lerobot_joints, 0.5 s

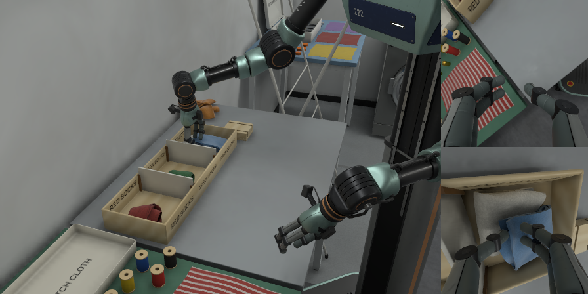R joints 19 21 56 8 -86 127, 445 -467 71, -19 -18 -97, -70 -66 26, 18, tips 0 -18 145, 12 17 147, -12 17 147. L joints -12 6 99 32 -67 -5, 426 170 107, 33 -41 -85, -94 -8 -33, 30, tips 0 24 146, 12 -23 147, -12 -23 147. Torso joints 940. Base. Camera 854 811 800, -32 -81 -50, -93 37 -1
{"right_j1.pos": 18.8, "right_j2.pos": 21.0, "right_j3.pos": 56.3, "right_j4.pos": 8.0, "right_j5.pos": -85.9, "right_j6.pos": 126.7, "right_grip.pos": 14, "right_thumb_x.pos": 0.0, "right_thumb_y.pos": -18.0, "right_thumb_z.pos": 145.4, "right_index_x.pos": 11.5, "right_index_y.pos": 16.6, "right_index_z.pos": 146.6, "right_middle_x.pos": -11.5, "right_middle_y.pos": 16.8, "right_middle_z.pos": 146.6, "left_j1.pos": -12.1, "left_j2.pos": 5.5, "left_j3.pos": 99.3, "left_j4.pos": 31.6, "left_j5.pos": -67.4, "left_j6.pos": -4.9, "left_grip.pos": 23, "left_thumb_x.pos": 0.0, "left_thumb_y.pos": 23.9, "left_thumb_z.pos": 145.6, "left_index_x.pos": 11.5, "left_index_y.pos": -22.7, "left_index_z.pos": 146.6, "left_middle_x.pos": -11.5, "left_middle_y.pos": -22.9, "left_middle_z.pos": 146.8, "t1.pos": 940.1, "forward.pos": 0.0, "left.pos": 0.0, "turn_left.pos": 0.0}

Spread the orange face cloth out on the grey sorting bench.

{"right_j1.pos": 15.1, "right_j2.pos": 23.6, "right_j3.pos": 63.5, "right_j4.pos": 15.5, "right_j5.pos": -86.2, "right_j6.pos": 126.5, "right_grip.pos": 23, "right_thumb_x.pos": 0.0, "right_thumb_y.pos": -23.4, "right_thumb_z.pos": 145.4, "right_index_x.pos": 11.5, "right_index_y.pos": 23.1, "right_index_z.pos": 146.6, "right_middle_x.pos": -11.5, "right_middle_y.pos": 23.0, "right_middle_z.pos": 146.6, "left_j1.pos": -12.1, "left_j2.pos": 5.5, "left_j3.pos": 99.3, "left_j4.pos": 31.6, "left_j5.pos": -67.4, "left_j6.pos": -4.9, "left_grip.pos": 24, "left_thumb_x.pos": 0.0, "left_thumb_y.pos": 23.2, "left_thumb_z.pos": 145.5, "left_index_x.pos": 11.5, "left_index_y.pos": -22.8, "left_index_z.pos": 146.5, "left_middle_x.pos": -11.5, "left_middle_y.pos": -23.0, "left_middle_z.pos": 146.8, "t1.pos": 940.2, "forward.pos": 0.0, "left.pos": 0.0, "turn_left.pos": 0.0}
